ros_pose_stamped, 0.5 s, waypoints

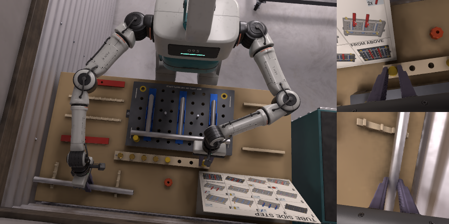R 716 -415 848, 42 -2 -91, 91 -4 42, 25. L 571 96 885, 34 0 -94, -1 -100 0, 24. Base. Camera 649 -53 2110, -24 -3 -97, -8 100 -1
right_pose: {position: {x: 0.7158, y: -0.4152, z: 0.8478}, orientation: {x: 0.707, y: 0.673, z: 0.148, w: 0.157}}
right_gripper: {position: 0.0248}
left_pose: {position: {x: 0.5708, y: 0.0958, z: 0.8846}, orientation: {x: 0.985, y: -0.007, z: 0.173, w: 0.001}}
left_gripper: {position: 0.0242}
base: {forward: 0.0000, left: 0.0000, turn_left: 0.000}

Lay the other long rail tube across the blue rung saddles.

right_pose: {position: {x: 0.6913, y: -0.3938, z: 0.8966}, orientation: {x: 0.710, y: 0.672, z: 0.145, w: 0.151}}
right_gripper: {position: 0.0000}
left_pose: {position: {x: 0.5706, y: 0.0958, z: 0.8852}, orientation: {x: 0.985, y: -0.007, z: 0.173, w: 0.001}}
left_gripper: {position: 0.0000}
base: {forward: -0.0001, left: 0.0000, turn_left: 0.000}
